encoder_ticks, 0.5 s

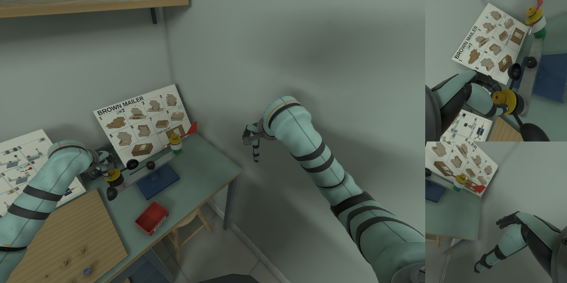R joints 37 37 -13 126 89 -142 97, 452 -215 302, -1 0 -100, 100 -2 -1, 81, tips 13 -10 103, 18 89 104, 3 90 105. L joints 33 38 -19 99 57 -97 60, 543 262 184, -1 1 -100, -100 -2 1, 29, tips 12 -19 104, 21 -60 105, 5 -61 105. Torso joints 329. Base. Camera 101 -16 685, 71 -15 -68, -20 -98 1
2464,2471,1901,3483,3055,428,3154,81,13,-10,103,18,89,104,3,90,105,2421,2478,1831,3175,2702,946,2735,29,12,-19,104,21,-60,105,5,-61,105,329,0,0,2048

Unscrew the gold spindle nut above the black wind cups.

2463,2469,1901,3482,3052,430,3152,81,13,-10,103,18,89,104,3,90,105,2497,2533,1845,2942,3189,1021,1888,29,13,-19,104,21,-60,105,5,-60,106,330,0,0,2048
